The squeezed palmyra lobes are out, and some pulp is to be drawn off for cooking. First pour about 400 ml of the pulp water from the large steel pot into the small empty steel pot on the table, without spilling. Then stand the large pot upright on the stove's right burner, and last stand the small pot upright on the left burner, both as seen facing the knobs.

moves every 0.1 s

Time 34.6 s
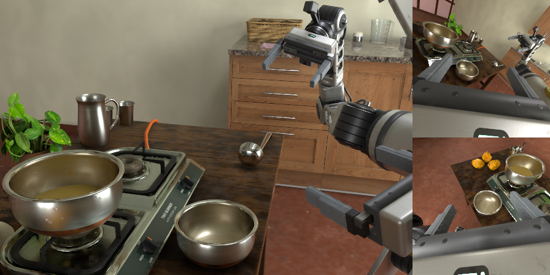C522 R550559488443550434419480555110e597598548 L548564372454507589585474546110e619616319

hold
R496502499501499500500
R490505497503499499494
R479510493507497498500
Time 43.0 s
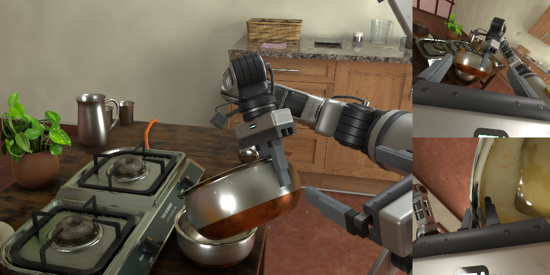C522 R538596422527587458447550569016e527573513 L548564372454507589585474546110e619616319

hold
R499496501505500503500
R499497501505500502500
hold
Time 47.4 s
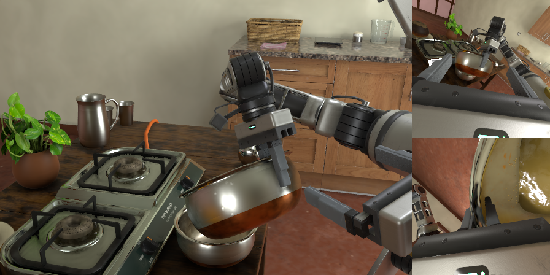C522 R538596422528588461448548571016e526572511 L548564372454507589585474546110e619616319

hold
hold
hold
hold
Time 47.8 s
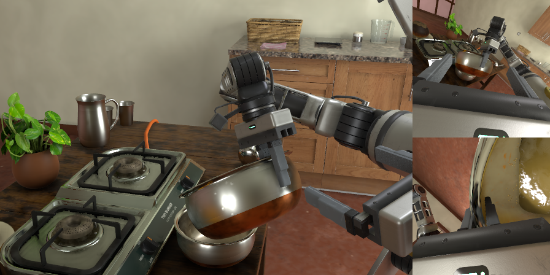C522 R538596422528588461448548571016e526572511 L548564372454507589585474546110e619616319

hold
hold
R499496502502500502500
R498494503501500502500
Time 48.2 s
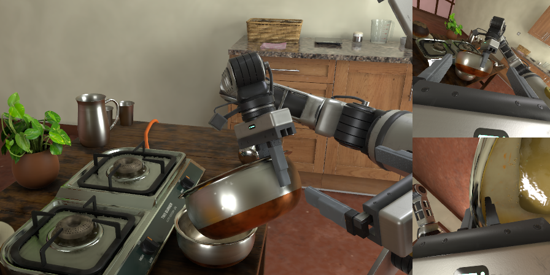C522 R538596422529587460449549570016e526573512 L548564372454507589585474546110e619616319

R498492504500500501500
R497490505499500499500
R496489506497500498500
R495488508496500498500
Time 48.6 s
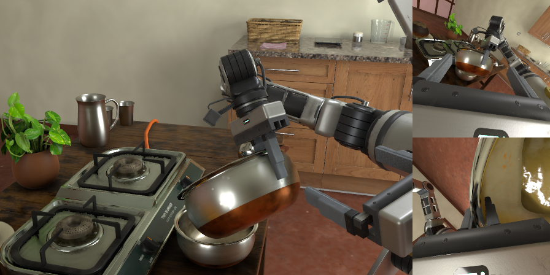C522 R537593424533582454451557566016e528574515 L548564372454507589585474546110e619616319

R494488509496500498500
R493488510496500497500
R493489510496500497500
R494491509496500498500
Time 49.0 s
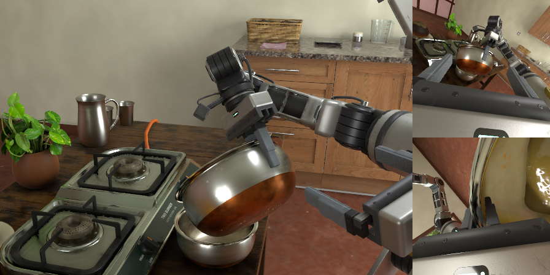C522 R534589428539574446456567560016e531577520 L548564372454507589585474546110e619616318

R495492508497500499500
R496493506498500499500
R497494505500500499500
R498495504500500500500
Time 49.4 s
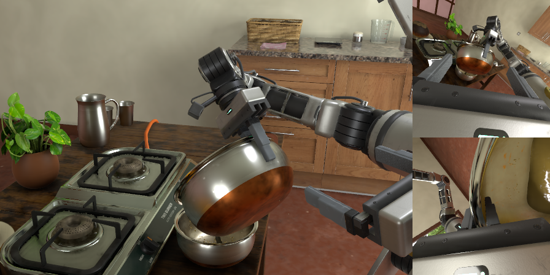C522 R533587430543570442459572556016e533579523 L548564372454507589585474546110e619616319

R498496504500500501500
R498496504499500500500
R497495504499500500500
R497495504499500500500
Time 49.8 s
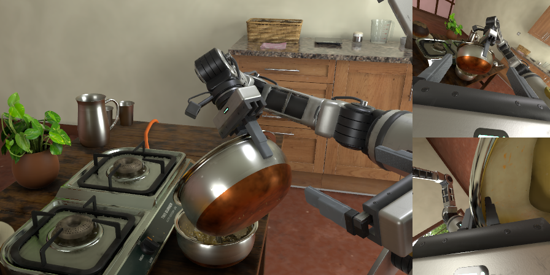C522 R532586431544566439461575553016e534579525 L548564372454507589585474546110e619616319

R498496505500500500500
R498497505500500500500
R498496504499500500500
R498496504499500500500
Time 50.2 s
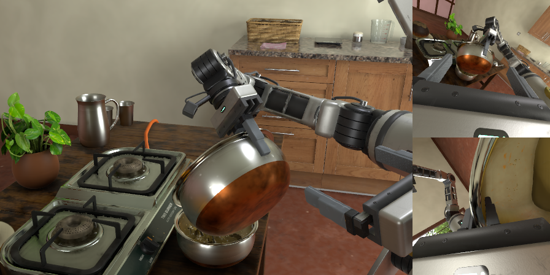C522 R531586433545563437462578551016e535580526 L548564372454507589585474546110e619616319

R497496504499500500500
R497496504500500500500
R497496504499500500500
R498497504499500500500
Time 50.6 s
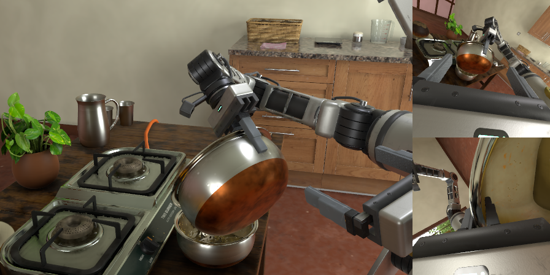C522 R530585434547560435464580548016e536581527 L548564372454507589585474546110e619616319

R498497504499500499500
R498497504499500499500
R497497504499500499500
R497496505499500500500
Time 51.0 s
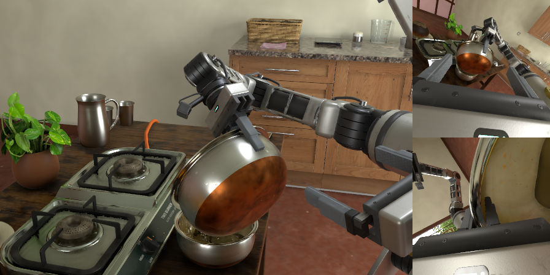C522 R529585436549557434466582546016e537581528 L548564372454507589585474546110e619616318

R498496504499500500500
R498496504498500499500
R497497504
R497498504499500500500
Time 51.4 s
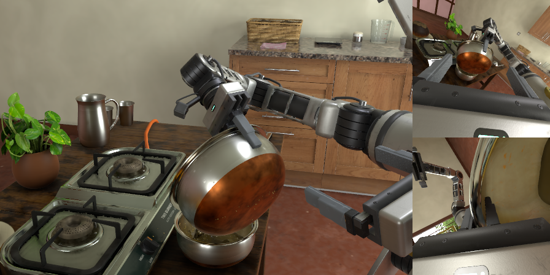C522 R527584437550554432468584544016e538582529 L548564372454507589585474546110e619616318

R498497504498500499500
R498497505498500499500
R497497505499500499500
R497497504499500499500
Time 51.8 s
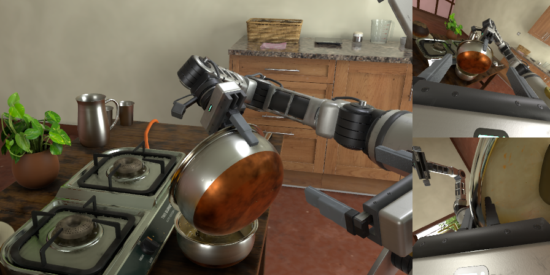C522 R526584439551550430470586540016e539582530 L548564372454507589585474546110e619616318

R498497503498500499500
R499498502
R500498501501500501500
R502499498503500502500
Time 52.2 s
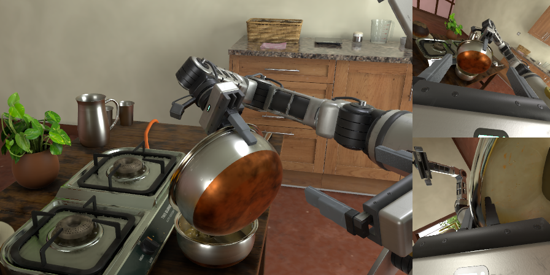C522 R526584439551550430471587540016e540582531 L548564372454507589585474546110e619616319

R505499494503500503500
R507500491505500504500
R508501490506500505500
R509502488507500507500
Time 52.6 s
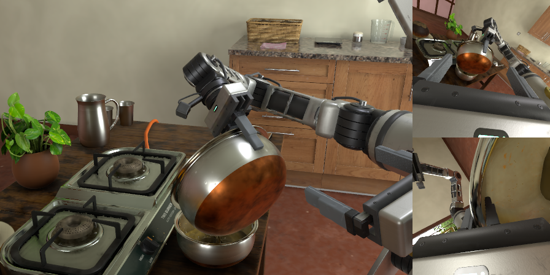C522 R529585435548558434466582547016e538582529 L548564372454507589585474546110e619616319

R511504486509500507500
R512505485511500508500
R512507484511500509500
R512509484511500510500
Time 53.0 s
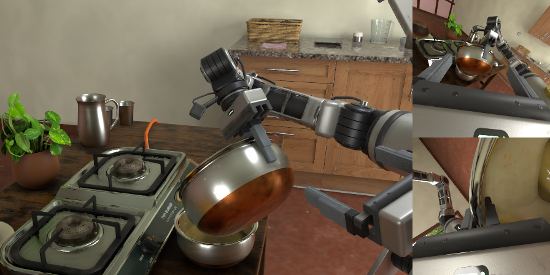C522 R534589428540572444457569558016e533579523 L548564372454507589585474546110e619616319

R511511485513500510500e486486479
R510513487514500511500
R508515489515500511500
R506517492515499511500
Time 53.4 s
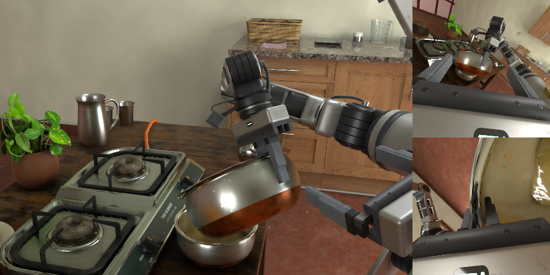C522 R538595423529587460449550570016e527574514 L548564372454507589585474546110e619616319

R503518496515499511500
R501518499515500512500
R500517500515500512500
R500516501514500511500
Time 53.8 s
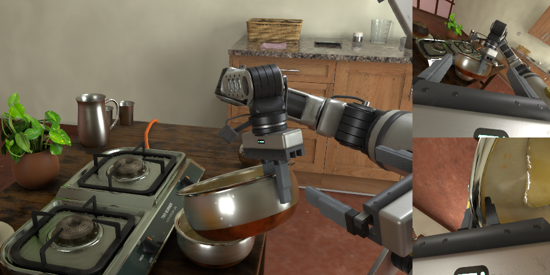C522 R539604422515596478443527577016e523570504 L548564372454507589585474546110e619616319

R499515502513500510500
R498513503512500509500
R498511503512500509500
R499509503511500508500
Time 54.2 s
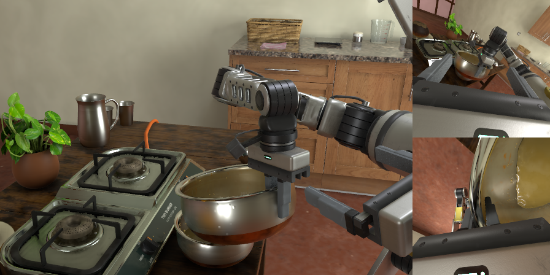C522 R538611422505600493441509580016e520568497 L548564372454507589585474546110e619616319

R499506502509500507500
R499503502507500505500
R499500502505500504500
hold
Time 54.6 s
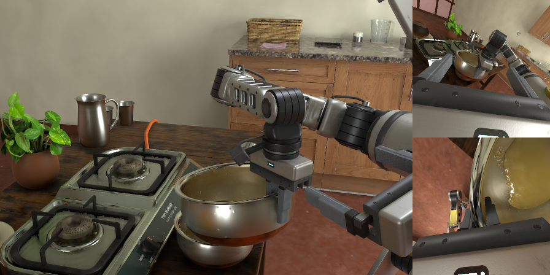C522 R538613423501600498441502581016e520568493 L548564372454507589585474546110e619616319

hold
R500497501504500503500
hold
hold
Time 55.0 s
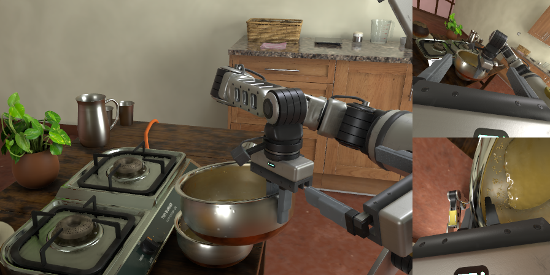C522 R538613423501600499441501581016e520567493 L548564372454507589585474546110e619616319

R499497501503500503500
hold
hold
hold
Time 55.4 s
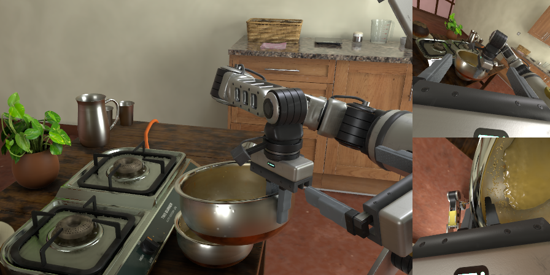C522 R538613423500600499441501581016e520567493 L548564372454507589585474546110e619616319

hold
hold
hold
hold
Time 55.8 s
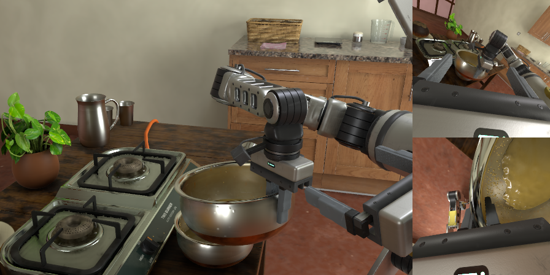C522 R538613423500600499441501581016e520567493 L548564372454507589585474546110e619616319

R500497500504500503500
Re501496500
Re501496501
R500495502e501495502
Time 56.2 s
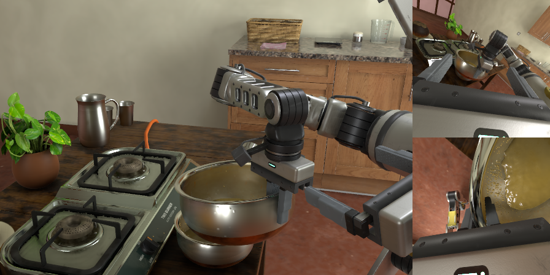C522 R538613423499600500441499581016e519567492 L548564372454507589585474546110e619616319

R499492502504500503500e501493501
R497488504505500504500e500491499
R495486506506499505500e500490499
R492487511507500506500e501492504
